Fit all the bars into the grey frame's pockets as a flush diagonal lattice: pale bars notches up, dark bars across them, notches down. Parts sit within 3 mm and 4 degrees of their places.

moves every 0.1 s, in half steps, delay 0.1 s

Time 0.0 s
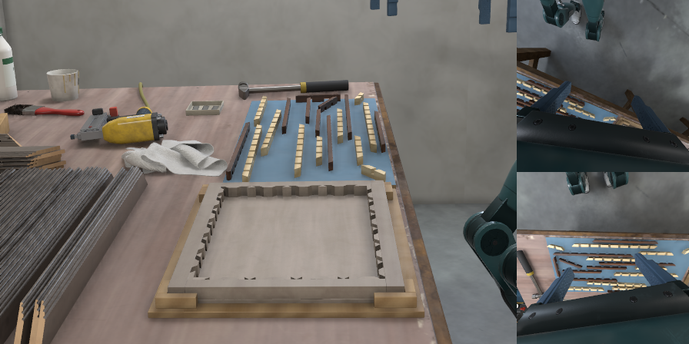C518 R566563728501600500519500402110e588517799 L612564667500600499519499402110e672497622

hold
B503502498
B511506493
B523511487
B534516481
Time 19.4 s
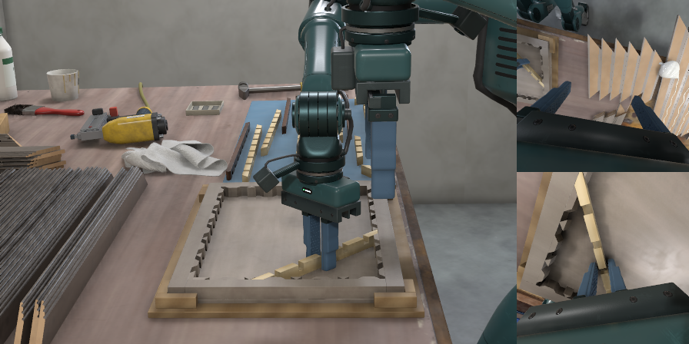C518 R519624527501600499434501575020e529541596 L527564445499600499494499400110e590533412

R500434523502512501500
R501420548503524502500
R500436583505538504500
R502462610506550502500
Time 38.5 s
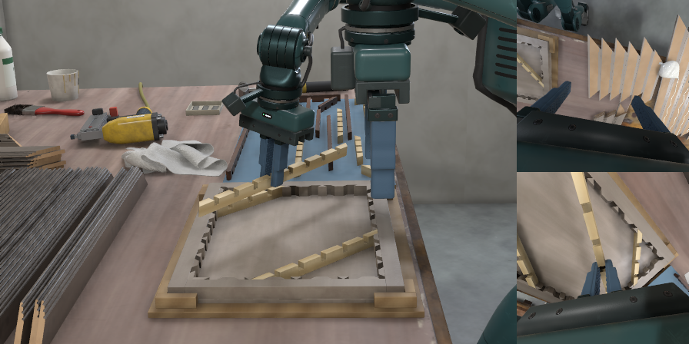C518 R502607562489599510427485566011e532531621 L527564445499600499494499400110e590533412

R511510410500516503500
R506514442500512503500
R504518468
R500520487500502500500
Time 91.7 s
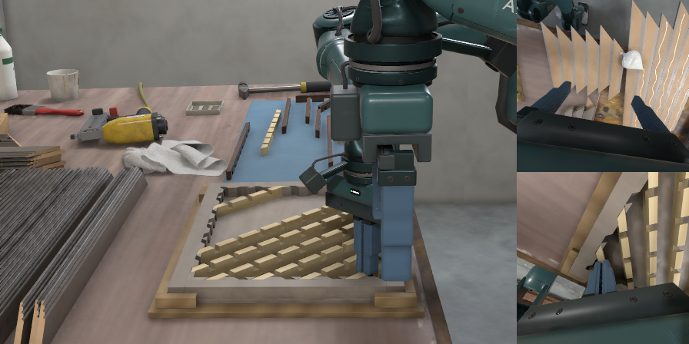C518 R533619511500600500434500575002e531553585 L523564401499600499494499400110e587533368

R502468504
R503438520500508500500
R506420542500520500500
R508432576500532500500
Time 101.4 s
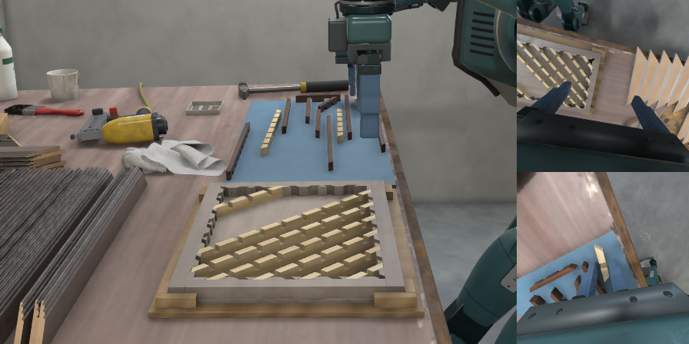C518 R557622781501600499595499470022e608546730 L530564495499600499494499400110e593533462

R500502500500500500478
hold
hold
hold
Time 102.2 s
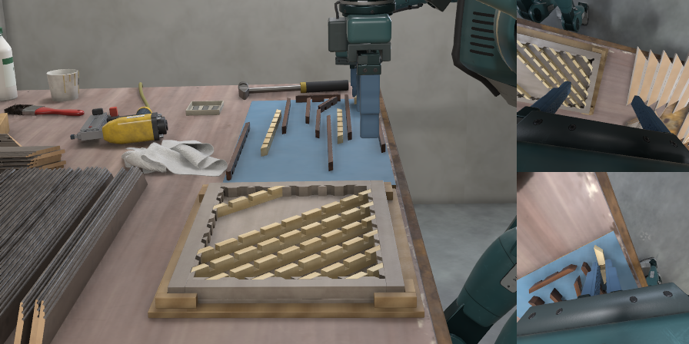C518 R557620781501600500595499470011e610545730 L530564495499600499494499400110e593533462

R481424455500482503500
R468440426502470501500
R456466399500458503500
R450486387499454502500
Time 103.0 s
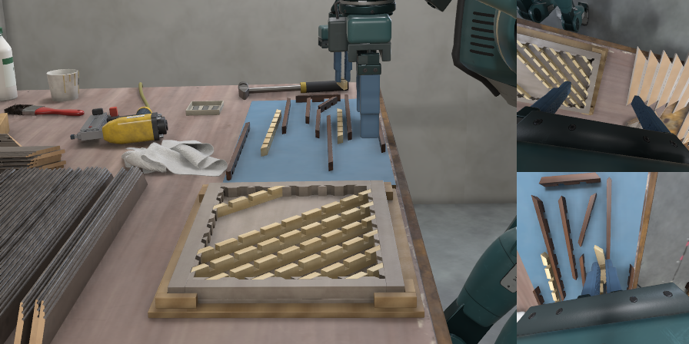C518 R543605747497600500598503519011e618544730 L530564495499600499494499400110e593533462

R448502383498452503500
R451502382498452503500
R451500382498452503500
R450500384496452502500e432500496 Le502500501
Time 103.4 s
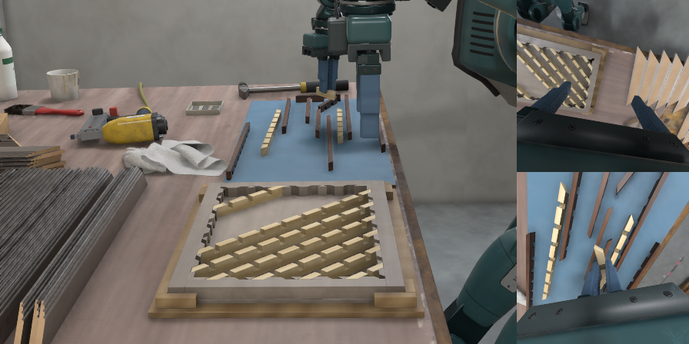C518 R532605721495600498585505553011e610544730 L530564495499600499494499400110e593533462

R450500384496452502500
R451498385498454503500
R454502382497454500500
R453500384496452502500
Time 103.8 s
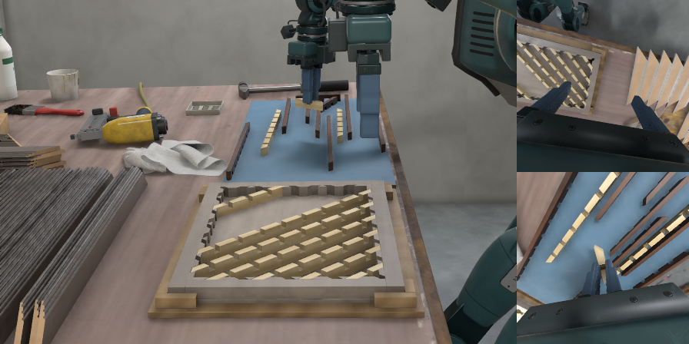C518 R522605696495600494561508579011e594545729 L530564495499600499494499400110e593533462

R453500384496452502500
R453500384496452502500e404498457
R453500384496454502500e403498446
R453500384497454500500e404502437
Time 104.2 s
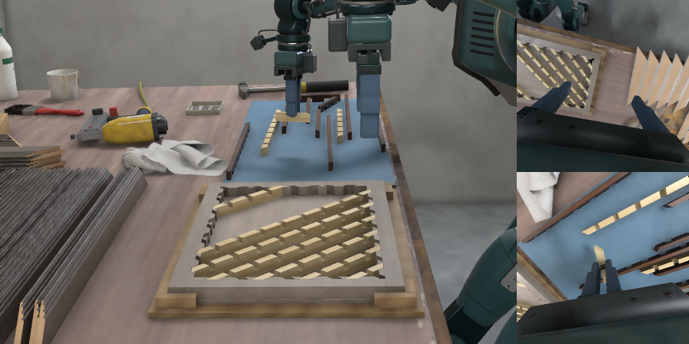C518 R512606670498599490528510595011e573545721 L530564495499600499494499400110e593533462

R453500384497452500500e411500432
R453498384496452502500e417500424
R453498387496454502500
R454500385497454500500
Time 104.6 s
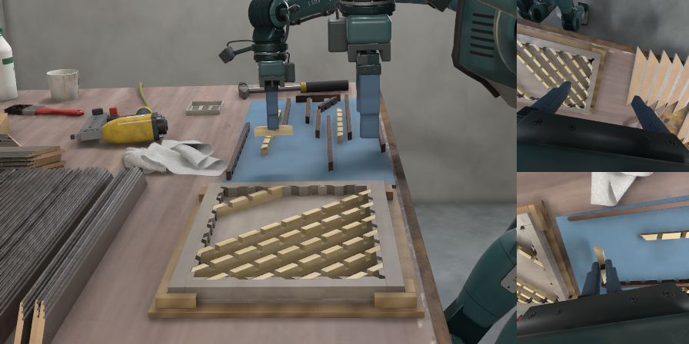C518 R502606645502599487493513599011e553545706 L530564495499600499494499400110e594533462

R454500385497452500500
R454500385496452499500
R455502388496454499500
R459508399497460500500
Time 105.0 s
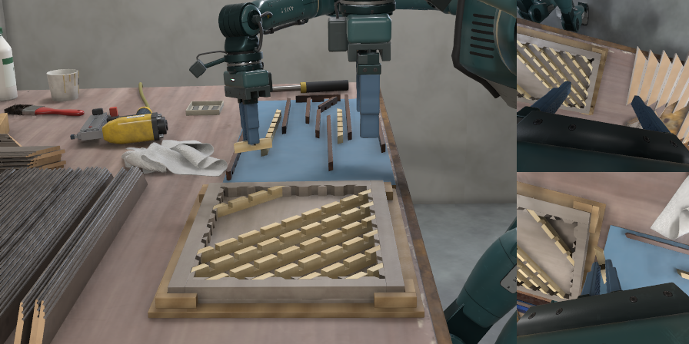C518 R492605620507599486458516590011e538547683 L530564495499600499494499400110e594533462

R466512416498466499500
R477516445500476500500
R486518472499488502500
R493522492499496502500
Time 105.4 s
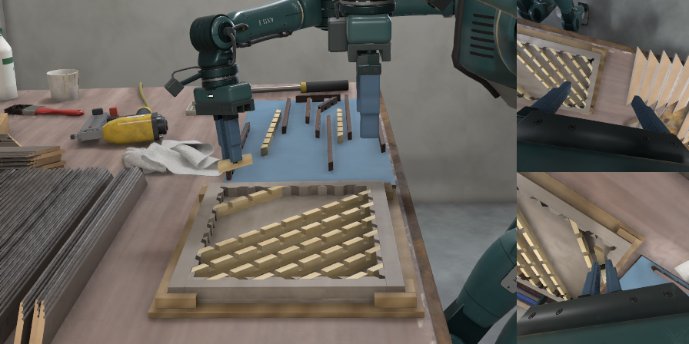C518 R485608601512598487437517576011e532549660 L530565495499600499494499400110e594533462

R498522499
R500520500
R499514502
R499510502
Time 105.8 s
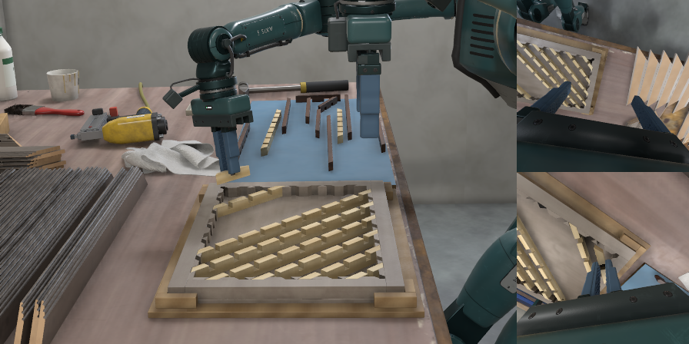C518 R484612600511598487435517574011e532551658 L530564495499600499494499400110e594533462

hold
R500502500
R500502500
hold
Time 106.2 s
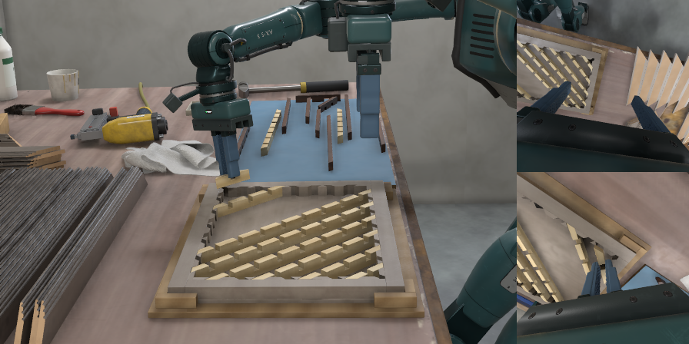C518 R484614600511599487435517574011e532552658 L530564495499600499494499400110e594533462

hold
hold
R502508497498500499500e499496494
R504516495e502502497
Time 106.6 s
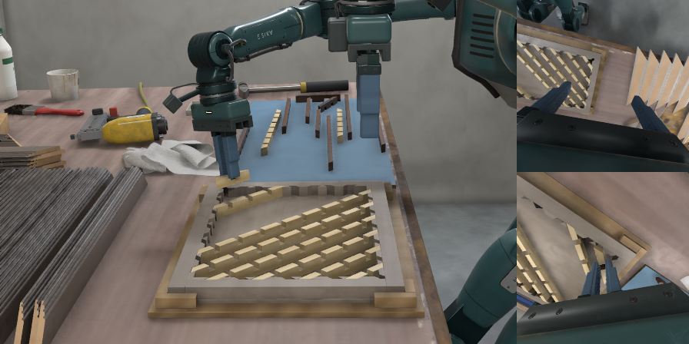C518 R484614600511598487435517574011e532552658 L530564495499600499494499400110e594533462

R504520495
R501516498
R497508500
R495508504
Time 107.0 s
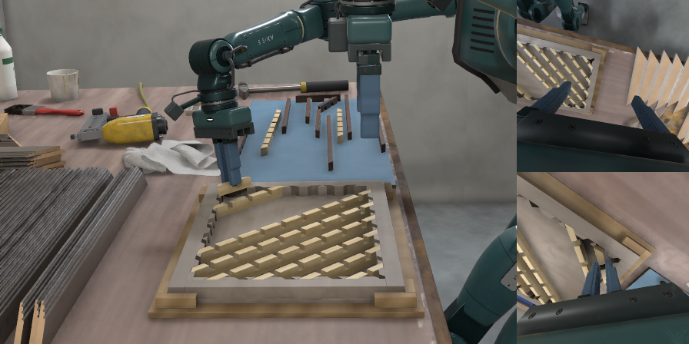C518 R484617599512598486436518574011e533553657 L530564495499600499494499400110e593533462

R496508505503500502500
R498504503506500505500
R498504503510500510500
R499506502513500512500
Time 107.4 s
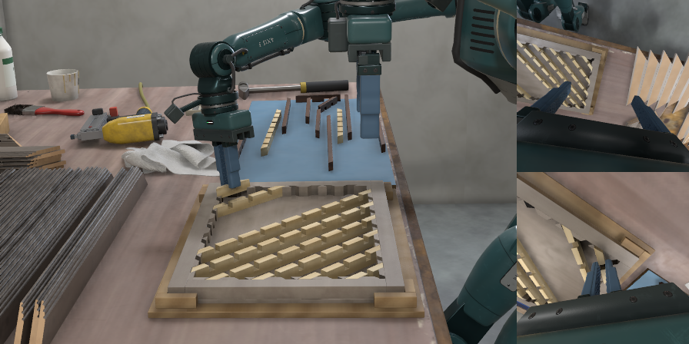C518 R484618599510599489435515575011e532553657 L530564495499600499494499400110e593533462

R500508500514500511500
R500508500513500510500
R500506500510500507500
hold
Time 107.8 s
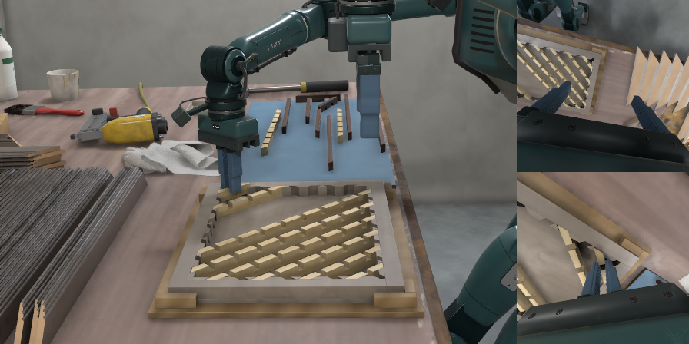C518 R484620599501600499434502575011e532552656 L530564495499600499494499400110e593533462

R500502500
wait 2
R500502500500500500510
R500502500500500500506
hold
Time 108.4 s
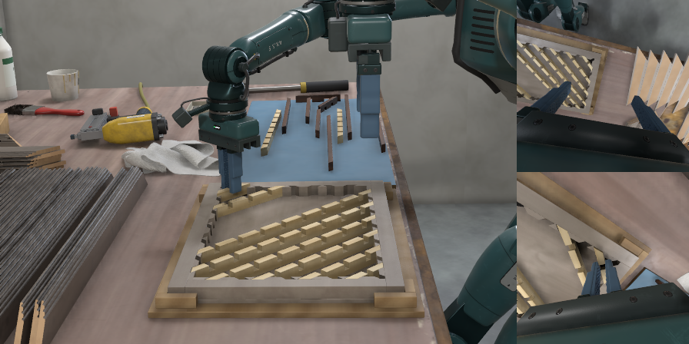C518 R484620599501600500434501575018e532551655 L530564495499600499494499400110e593533462

hold
R500500500
R500496500
R500496500498500499489
hold
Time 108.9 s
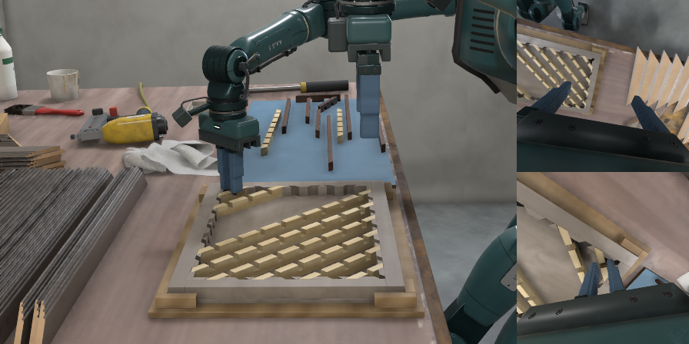C518 R484619599501600500434501575013e532551655 L530564495499600499494499400110e593533462

R500498500500500500500
hold
R500502500
R500508500
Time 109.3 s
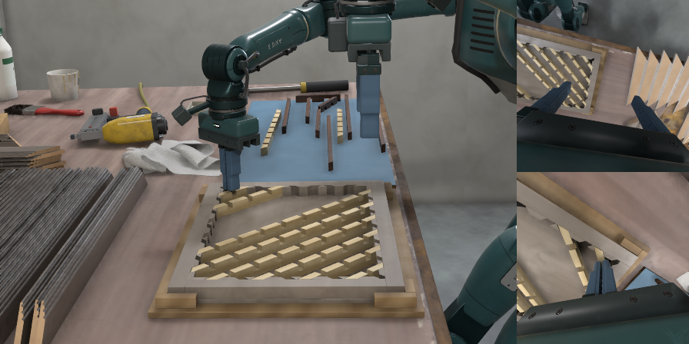C518 R484619599501600499434501575002e532551655 L530564495499600499494499400110e593533462

R500500500500500500520
R501480498
R504454515500510500500
R507434540500526500500
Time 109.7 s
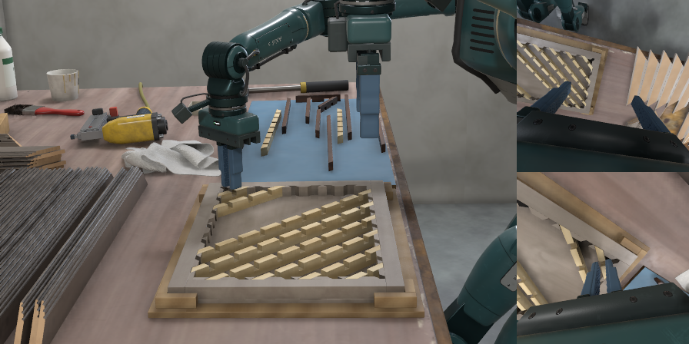C518 R484617599501600499435501576016e532550656 L530564495499600499494499400110e593533462

R510438573499546502500
R513462598500562500500
R518484612498570499500
R519494615500574500500
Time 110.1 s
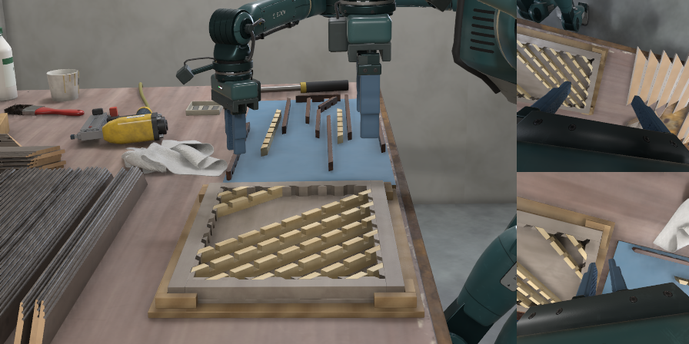C518 R487606616500600499467501595022e534544672 L530564495499600499494499400110e593533462

R517500616500574500500
R517502616500574500500
R519502617500574497500
R520500616500574497500
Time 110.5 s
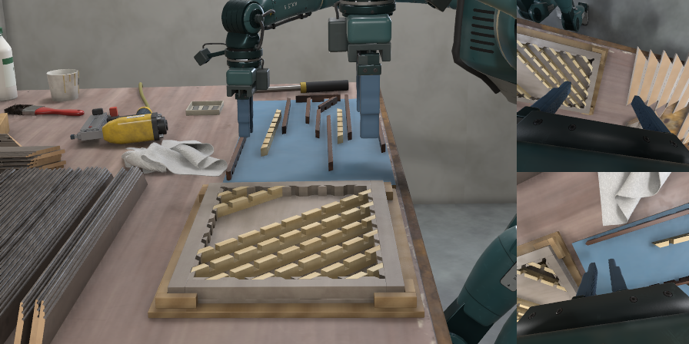C518 R491606642499600499523501597022e543543693 L530564495499600499494499400110e593533462

R519500615500574500500e555494567
R519500615500574500500e557492561
R519500615501574498500
R519500615501572498500
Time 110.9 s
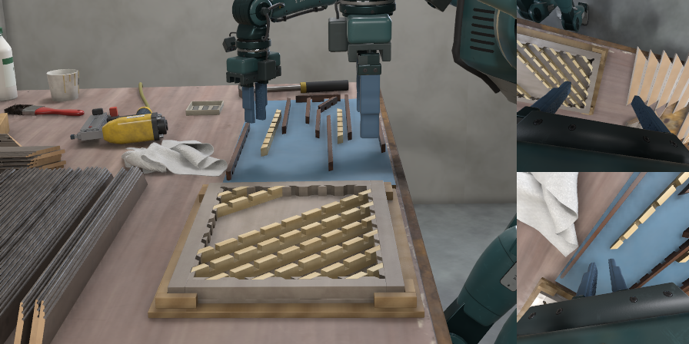C518 R495606667500600499572501570022e555542708 L530565495499600499494499400110e593533462

R517500616500572500500
R517502616500574500500
R516502608500570500500
R515502596500562500500
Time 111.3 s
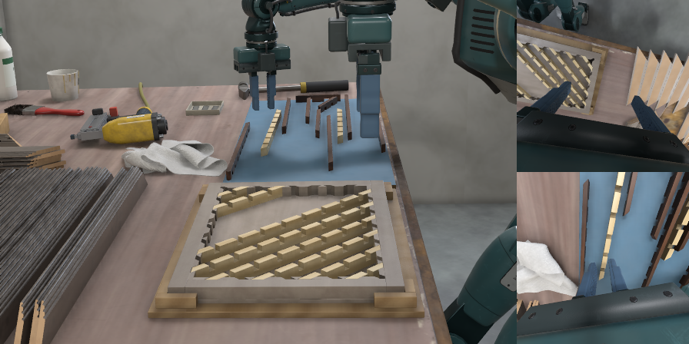C518 R498606692500600499598500521022e567543718 L530564495499600499494499400110e593533462

R512504574501548498500
R508506549501530498500
R503512525500516500500
R503518510
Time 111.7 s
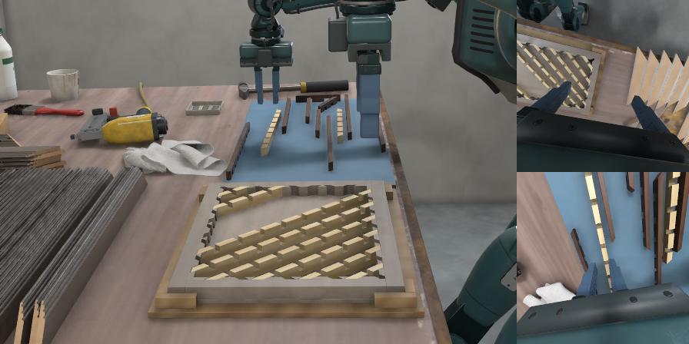C518 R500607706500600499600500490022e573543722 L530564495499600499494499400110e593533462

R502520501
R498516499
R498512499
R500508500
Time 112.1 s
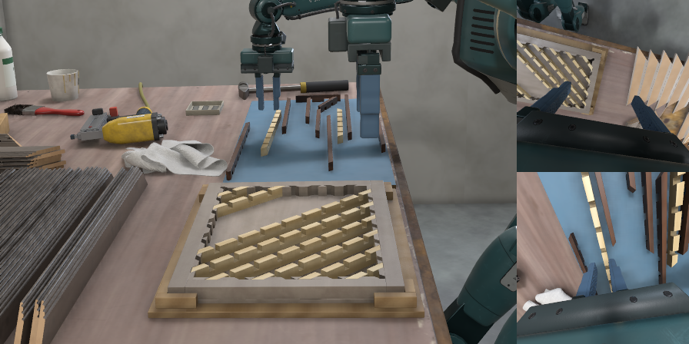C518 R500611707500600499599500489022e574544722 L530564495499600499494499400110e593533462

R500504500
hold
hold
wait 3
R502508497e497492500
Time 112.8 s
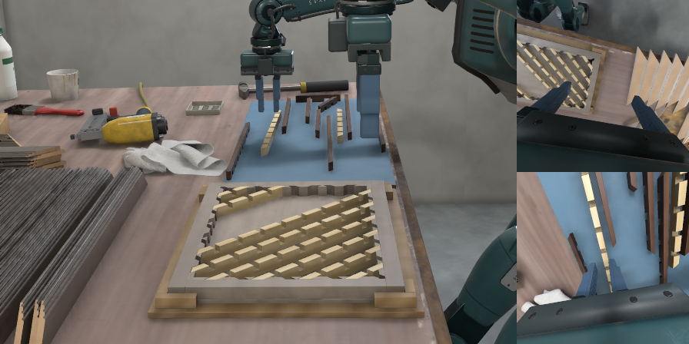C518 R501611707500600499599500489022e574545722 L530564495499600499494499400110e593533462

R505518496501500498500e498496499
R505528496
R502540497
R501544498
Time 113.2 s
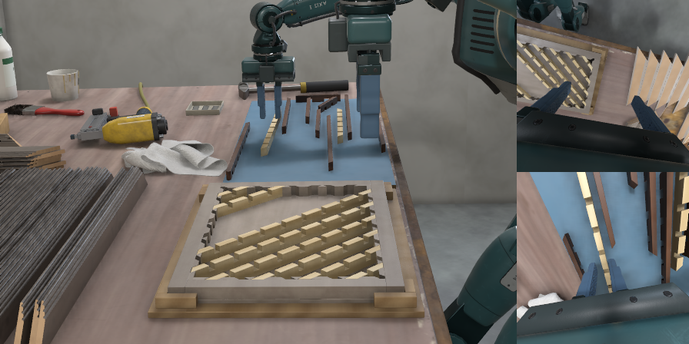C518 R501616706501600500599499489022e573545721 L530564495499600499494499400110e593533462

R502544501
R502532501
R500520500
hold
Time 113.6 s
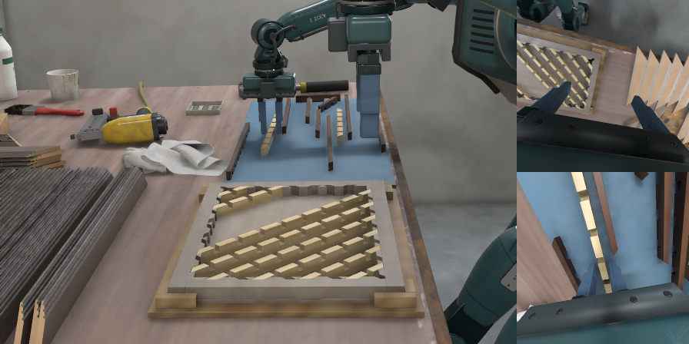C518 R502625706501600500599499489022e572548721 L530564495499600499494499400110e593533462

R500504500500500500478
hold
hold
hold
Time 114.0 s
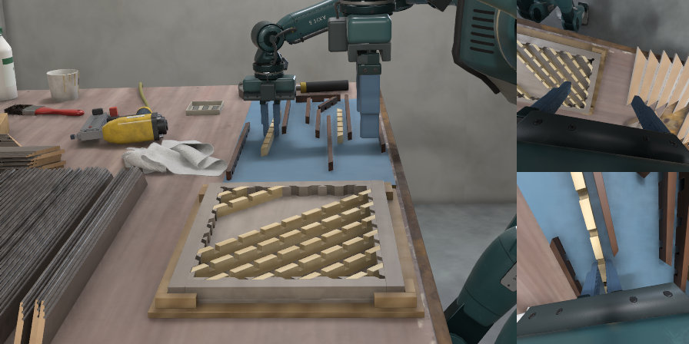C518 R502625706501600500599499489011e572548721 L530564495499600499494499400110e593533462

R500496500
R500480500
R501460496500498500500
R505434476500488500500
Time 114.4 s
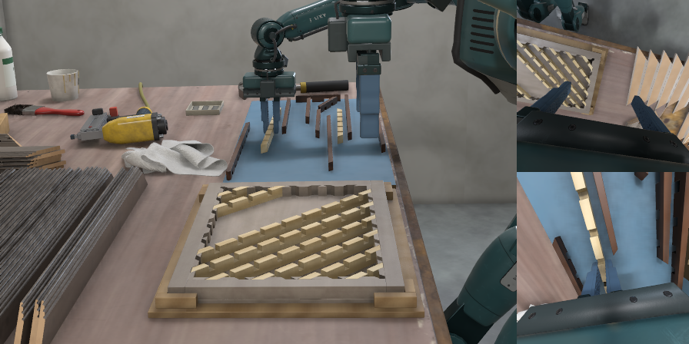C518 R502622706501600500599499489011e572548721 L530564495499600499494499400110e593533462

R511418453500474503500
R519436419500456503500
R528466391500442503500
R530488377498434503500
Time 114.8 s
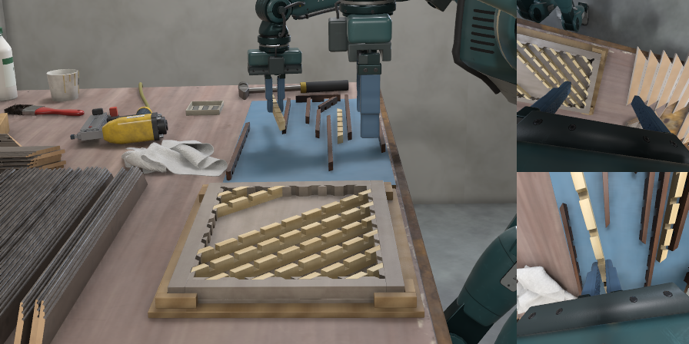C518 R506608689498600500598502520011e574543722 L530564495499600499494499400110e593533462

R530496375498432503500e472496487
R530500372498432503500e463496479
R528502371498432503500e453498472
R525502371496432502500e445500463
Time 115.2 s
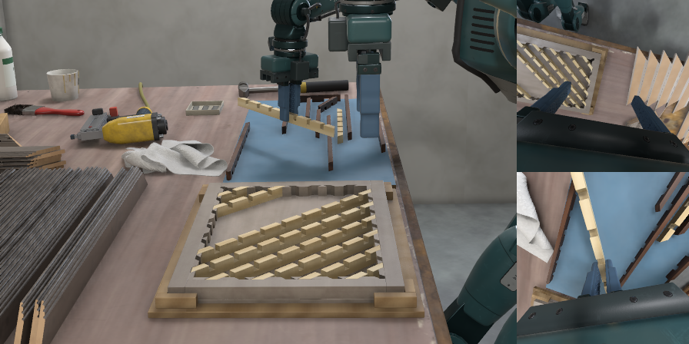C518 R512607665496600498579505561011e569543719 L530564495499600499494499400110e593533462

R520502372496434502500e438500453
R514502370496434502500e431502442
R506500369494432501500e429502431
R498500370494432501500
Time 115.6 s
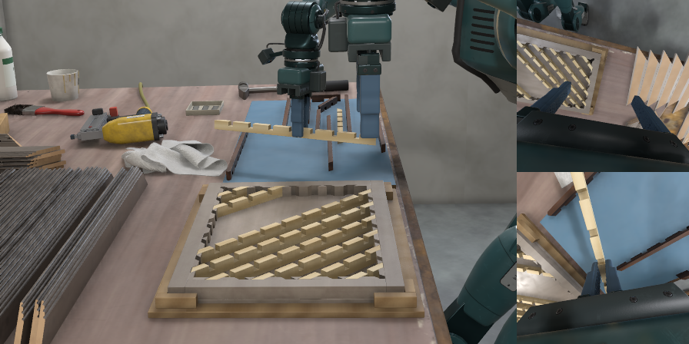C518 R516607637497600493539508592011e555543709 L530565495499600499494499400110e593533462

R491500370494434501500
R488500370494434501500
R482500371493434500500
R481500373494432498500
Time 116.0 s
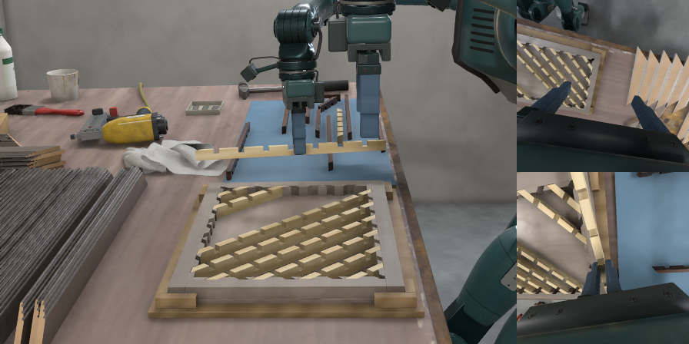C518 R514607609502599488489512599011e540544688 L530564495499600499494499400110e593533462

R482502375496434499500
R483506387496440499500
R484512405496450499500
R489516439496468499500
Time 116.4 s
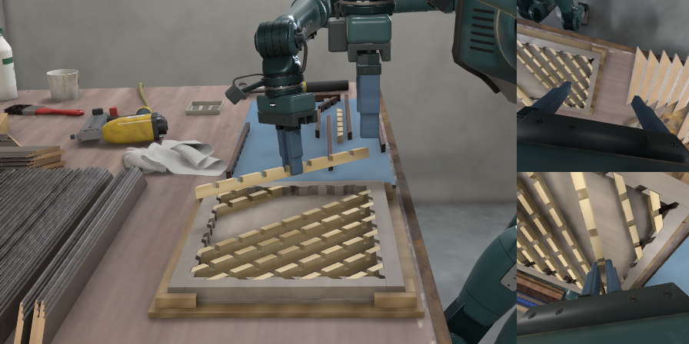C518 R511609583510599488445516582011e532547662 L530564495499600499494499400110e593533462

R491518468497482500500
R494520488
R498522499
R499520502
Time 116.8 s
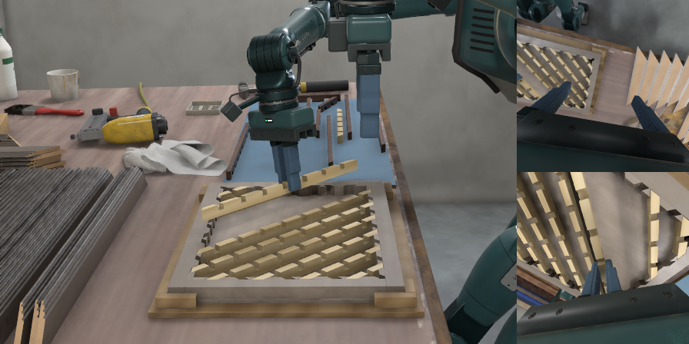C518 R509613576512599487435517574011e532550652 L530564495499600499494499400110e593533462

R499514502
R499508502
R500504500
R500502500
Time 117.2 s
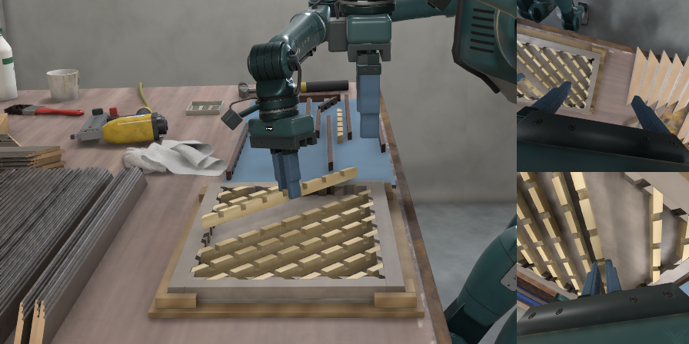C518 R509615576511599487435517574011e532552652 L530564495499600499494499400110e593533462

R500502500
hold
hold
hold
R500508503
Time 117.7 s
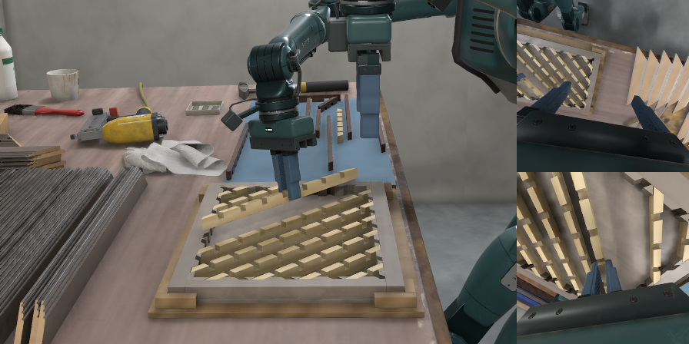C518 R509616576511599487435517574011e532552652 L530564495499600499494499400110e593533462

R499518504498500499500
R500520503
R499514502
R499508502
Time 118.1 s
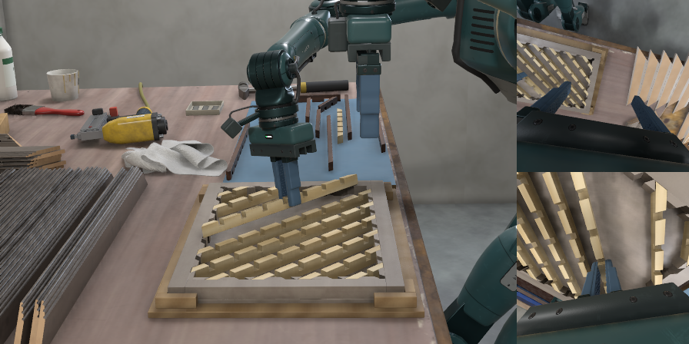C518 R509619577512598486436518574011e533554652 L530564495499600499494499400110e593533462

R498504503
R495502504500500503500
R495502506505500506500
R496504505510500510500
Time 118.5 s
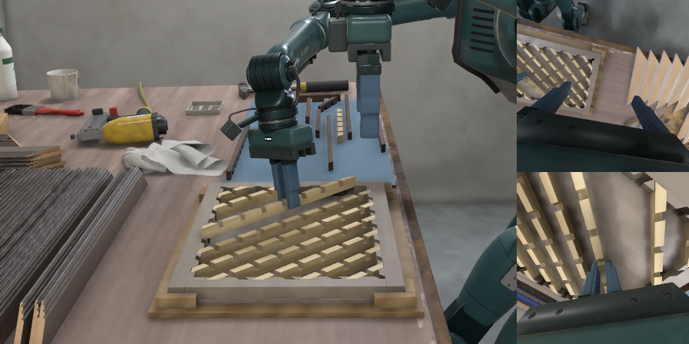C518 R509620577511598487435517574011e533554652 L530564495499600499494499400110e593533462

R496506505513500512500
R498508503516500512500
R499510502516500512500
R499514502
